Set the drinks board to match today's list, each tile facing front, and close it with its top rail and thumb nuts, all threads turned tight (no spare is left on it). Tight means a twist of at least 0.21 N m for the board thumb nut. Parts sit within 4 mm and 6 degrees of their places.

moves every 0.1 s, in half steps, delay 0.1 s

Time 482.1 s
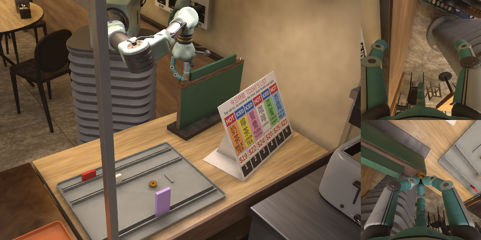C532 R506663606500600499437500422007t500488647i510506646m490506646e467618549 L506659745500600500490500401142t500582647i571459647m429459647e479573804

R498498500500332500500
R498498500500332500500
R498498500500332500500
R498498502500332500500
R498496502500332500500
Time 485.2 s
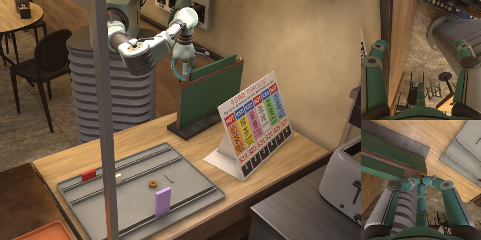C532 R506664606501600500413501450006t500489647i511506647m491506646e467621550 L506660745500600500490500401142t500582647i571459647m429459647e479573804

R496510499500672502500
R496510499500672502500
R496510499500672500500m498500501
R496508499500672500500
R496508499502664500500
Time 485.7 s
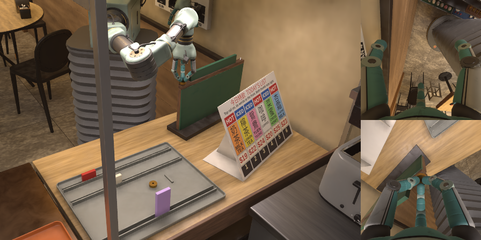C532 R506664606501600499417501555007t500488646i510505646m490505646e469625550 L506660745500600500490500401142t500582647i571459647m429459647e479573804

R496502499502622502500
R496496499502566502500
R496494499500486502500
R496494499500418500500
R496494501500370500500
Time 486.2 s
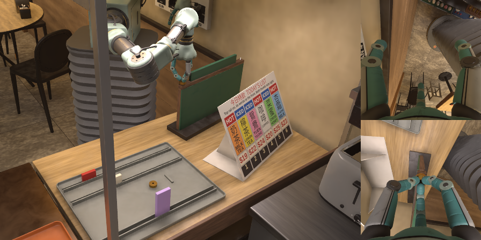C532 R506664606500600500455500590007t500488647i510505647m490505647e470629551 L506660745500600500490500401142t500582647i571459647m429459647e479573804

R496496501500346500500
R496496501500336500500m501500500
R498498502500332500500
R498498500500332500500
R498498500500332500500
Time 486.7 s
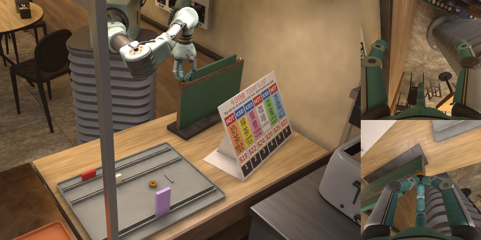C532 R506664606500600499402500521007t500488647i510506647m489505647e468623550 L506659745500600500490500401142t500582647i571459647m429459647e479573804

R498498500500332500500
R498498500500332500500
R498496502502332500500
R498496502502332500500
R498498502502332500500
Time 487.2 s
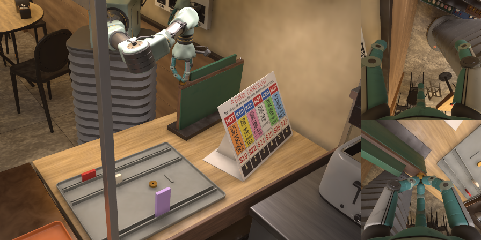C532 R506664606500600500446500416007t500488647i510506647m490505647e467619550 L506660745500600500490500401142t500582647i571459647m429459647e479573804

R498498500500330500500
R498498500500330498500
R498498500500330498500
R498498502500332500500
R496498501500332500500
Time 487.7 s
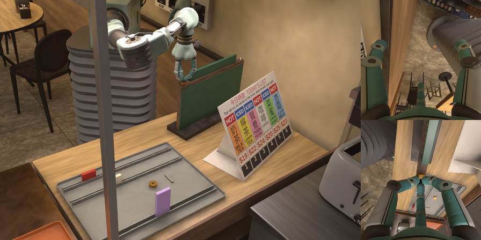C532 R506664606500600500552500414007t500488647i510506647m490505647e465615549 L506660745500600500490500401142t500582647i571459647m429459647e479573804

R498498502500332500500
R498498502500340500500
R498504500500380500500
R498510500500428500500
R498510500
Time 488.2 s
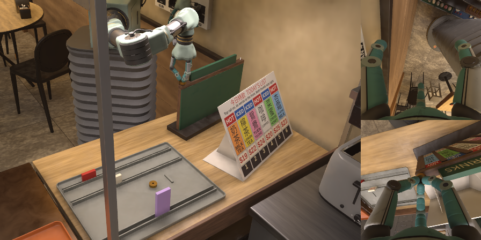C532 R506664606500600500600500497007t500488647i510506647m490505647e464612549 L506660745500600500490500401142t500582647i571459647m429459647e479573804

Rm500501500
hold
Rm500502500
Ri501500500
Rm501502500
R498508500500508500500
R498508500500550500500t500500501
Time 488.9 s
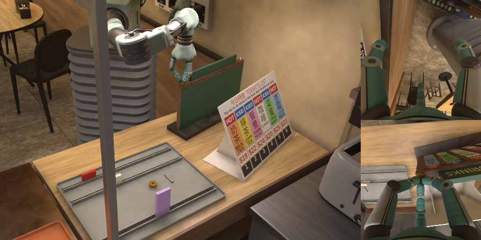C532 R506664606500600500600500506006t500489646i509506646m490505646e464612549 L506660745500600500490500401142t500582647i571459647m429459647e479573804

R498510500500598500500m501502501
R498510502500638500500i501499501
R498510502500660500500
R500510500500668500500
R500510500500670500500m499501501
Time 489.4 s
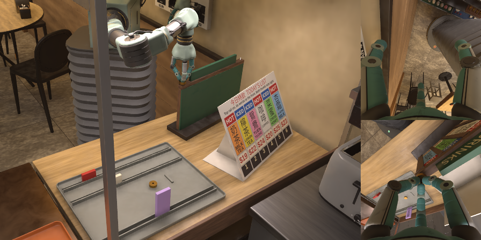C532 R506664606500600500592500460006t500489646i510506646m491506646e465614549 L506659745500600500490500401142t500582647i571459647m429459647e479573804

R498510500500670500500t500499501
R498510500500672500500
R498510500500672500500t500498501e506518501
R498510498500672500500
R498510498500672500500m498501501
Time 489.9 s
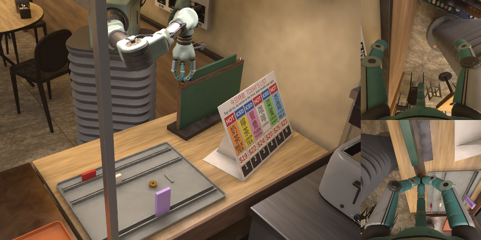C532 R506664606501600500495500400006t500489647i510506647m491506646e466618549 L506660745500600500490500401142t500582647i571459647m429459647e479573804

R498510498500672502500
R498510498500672502500
R496510497500672502500
R496510497500672502500
R496510499500672500500t500498500
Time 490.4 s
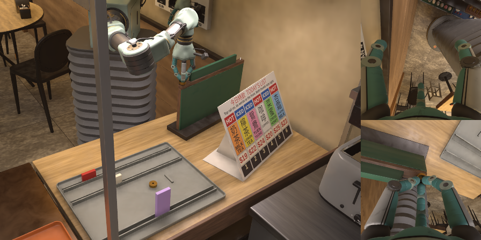C532 R506664606501600500408501460006t500489647i510505647m491506646e467621550 L506660745500600500490500401142t500582647i571459647m429459647e479573804

R496510499500672502500m497502501
R496510499500672502500
R496510499500672502500i500501501
R496508499500664500500
R496502499500622500500i501502501
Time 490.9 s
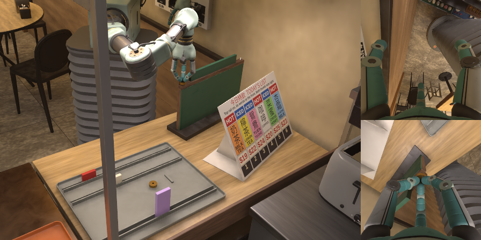C532 R506664606500600500423500564006t500488646i510504646m490505646e469625550 L506660745500600500490500401142t500582647i571459647m429459647e479573804

R496496499500566500500t500499501
R496494499500486500500i501503501m497502502
R498494500500418500500
R498496502500368500500i500501501
R498496502500344500500t500501500i500499500m499501501
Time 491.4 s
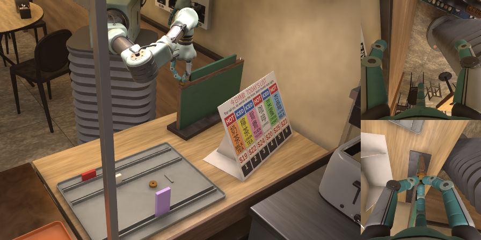C532 R506664606500600500456500590008t500487647i510506647m489506647e469627550 L506660745500600500490500401142t500582647i571459647m429459647e479573804

R496498501500336500500
R496498501500334500500m500501500
R496498499500332500500m502500499
R498498500500332500500m502499499
R498498500500332500500
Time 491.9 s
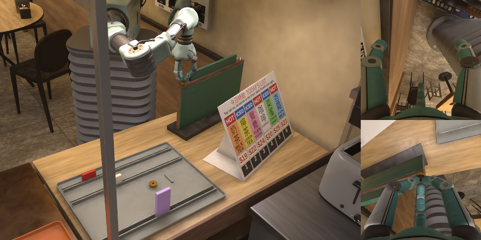C532 R506664606500600500401500510009t500488647i510506647m488507648e468622550 L506659745500600500490500401142t500582647i571459647m429459647e479573804

R498498500500332500500
R498498502500332500500
R498498502500332500500
R498498502500330500500
R498496500500330500500
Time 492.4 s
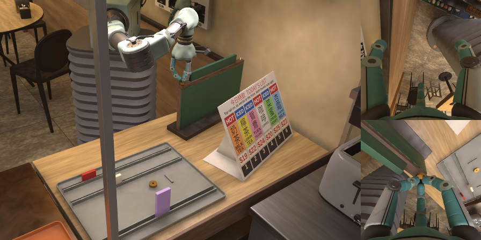C532 R506664606500600500456500410007t500488647i510506647m490506647e466617549 L506660745500600500490500401142t500582647i571459647m429459647e479573804

R498496500500330500500
R498496500500332500500
R498498502500332500500
R498498502500332500500
R498498502502332500500
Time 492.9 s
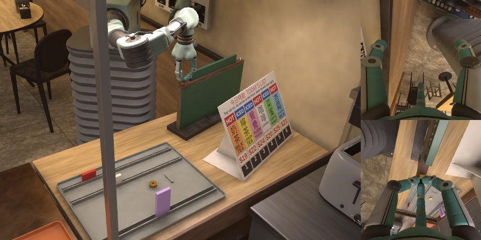C532 R506664606500600500561500421007t500488647i510506647m490506647e465614549 L506660745500600500490500401142t500582647i571459647m429459647e479573804

R498498502500340500500
R498506500500380500500
R498510500500428500500
R496512499
hold
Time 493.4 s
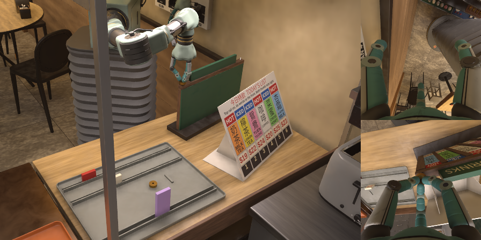C532 R506664606500600500600500500007t500488647i510506647m489505647e464612549 L506659745500600500490500401142t500582647i571459647m429459647e479573804

R496510499
Rm501500500
hold
hold
R498510500500550500500m502501500
R498510500500600500500
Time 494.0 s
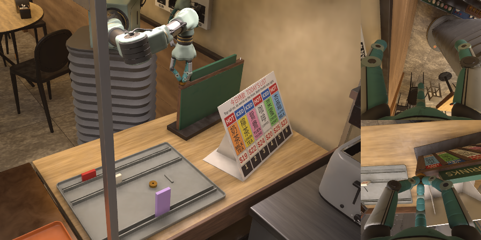C532 R506664606500600500600500506007t500489647i510506647m489505647e464612549 L506660745500600500490500401142t500582647i571459647m429459647e479573804

R498510500500642500500
R498510500500660500500
R498510500502668500500
R498510500502670500500
R498510500500672500500
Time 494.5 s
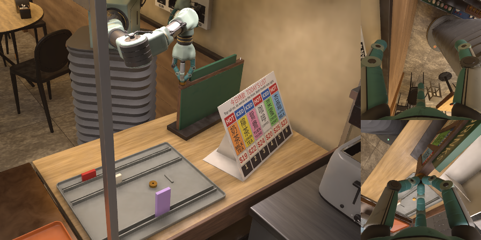C532 R506664606500600500574500433007t500489647i510506647m490506647e465614549 L506660745500600500490500401142t500582647i571459647m429459647e479573804

R498510500500672500500
R498510500500672500500
R498510500500672500500t500499500
R498510500500672500500
R498510500500672500500e508518501
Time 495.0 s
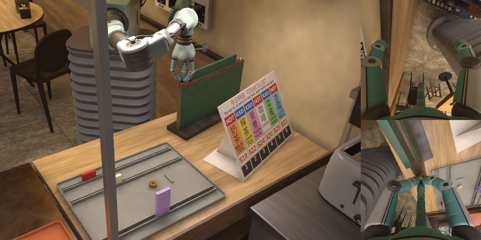C532 R506664606501600500473500404007t500489646i510505647m490506646e466618549 L506660745500600500490500401142t500582647i571459647m429459647e479573804

R496510499502672500500e508522503
R496510499502672500500i499501500
R496510499502672500500m500500501
R498508500500672502500t500499501
R498508500500672502500i499502501m499500501
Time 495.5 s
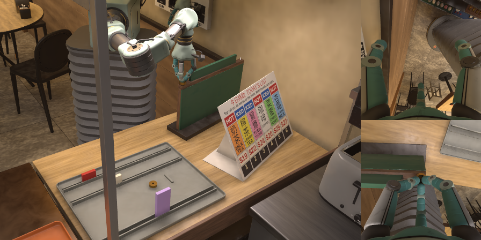C532 R506664606501600500404501470006t500488646i511504646m491506646e467622549 L506659745500600500490500401142t500582647i571459647m429459647e479572804

R498508500500672502500
R496510499500672500500i499502501
R496508499500664500500m498500501
R496502499500622500500i499503501
R496496499500566502500m498500501
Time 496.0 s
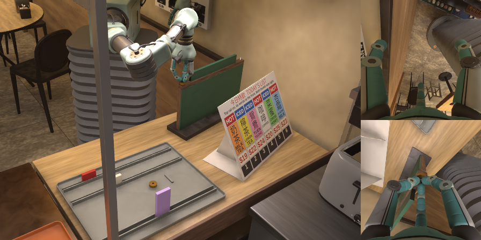C532 R506664606501600500439501579006t500489647i510505646m491506646e469626550 L506660745500600500490500401142t500582647i571459647m429459647e479572804

R496494499500486502500m497500501
R496494499500416500500
R496496499500368500500i501501500
R496496501500346500500t500501500i501499500m501500500
R498496502500336500500
